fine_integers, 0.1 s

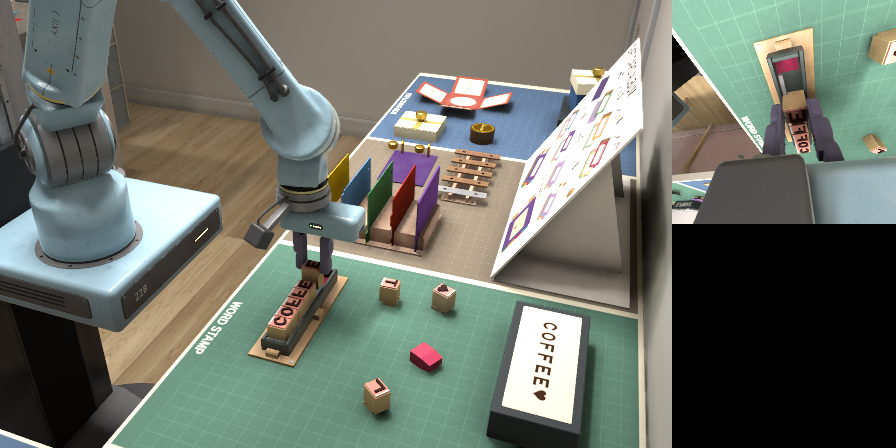R 460 -37 61, 0 0 -100, 100 0 0, 23. Camera 761 -715 563, -31 80 -52, 93 36 0
45952,-3702,6083,22158,22226,56,2305

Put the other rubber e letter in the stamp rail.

45870,-3959,5279,22184,22259,-75,0
